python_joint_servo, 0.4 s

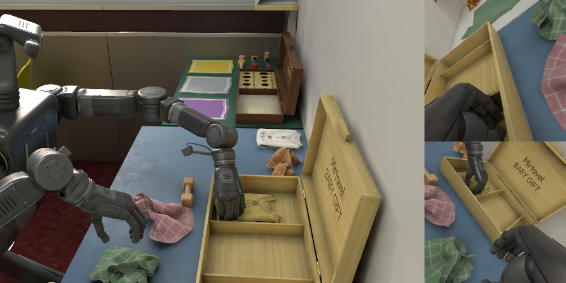R joints 110 82 -76 126 -89 74 -156, 424 -297 972, 0 0 -100, 92 39 0, 42, tips 15 18 124, 21 75 125, 4 75 125, -12 76 121, -28 78 109. L joints 98 9 -92 51 113 -58 -42, 632 -41 833, 1 1 -100, -22 98 0, 7, tips 15 -36 124, 21 -58 125, 4 -57 125, -12 -59 122, -28 -61 109. Torso joints 181. Base. Camera 690 -968 1561, -8 88 -47, 100 9 -1
right.servo_j([1.913, 1.426, -1.328, 2.196, -1.557, 1.295, -2.729])
right.gripper.move(0.042)
right.move_thumb(0.015, 0.018, 0.124)
right.move_index(0.021, 0.075, 0.125)
right.move_middle(0.004, 0.075, 0.125)
right.move_ring(-0.012, 0.076, 0.121)
right.move_little(-0.028, 0.078, 0.109)
left.servo_j([1.710, 0.157, -1.597, 0.898, 1.978, -1.013, -0.740])
left.gripper.move(0.007)
left.move_thumb(0.015, -0.036, 0.124)
left.move_index(0.021, -0.058, 0.125)
left.move_middle(0.004, -0.057, 0.125)
left.move_ring(-0.012, -0.059, 0.122)
left.move_little(-0.028, -0.061, 0.109)
torso.move(0.181)
base.move(0.000, 0.000, 0.000)

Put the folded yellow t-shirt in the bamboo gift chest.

right.move_thumb(0.015, 0.019, 0.125)
right.move_ring(-0.013, 0.076, 0.121)
left.servo_j([1.708, 0.157, -1.599, 0.905, 1.975, -1.008, -0.733])
left.gripper.move(0.005)
left.move_thumb(0.015, -0.037, 0.124)
left.move_index(0.021, -0.057, 0.125)
left.move_middle(0.005, -0.057, 0.125)
left.move_ring(-0.012, -0.054, 0.122)
left.move_little(-0.028, -0.056, 0.109)
